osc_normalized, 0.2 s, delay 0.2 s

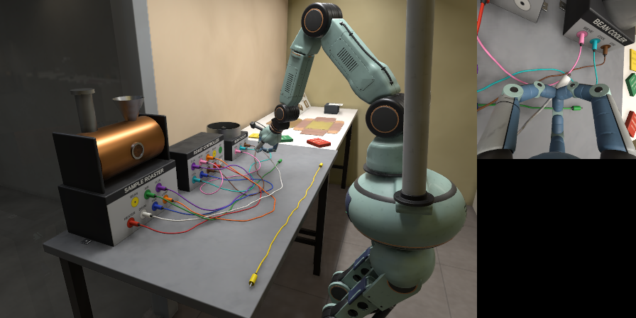R 482 -220 96, 55 -32 -77, -32 -93 16, 1, tips 0 -9 133, 7 3 129, -7 6 133. Base. Camera 4 1033 534, 40 -85 -34, -91 -42 -1

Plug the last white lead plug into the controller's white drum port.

[0.128, 0.118, -0.059, -0.033, 0.026, 0.224, 1.00, 0.000, -0.012, 0.012, 0.011, 0.004, 0.010, -0.009, 0.005, 0.014, 0.000, 0.000, 0.000]
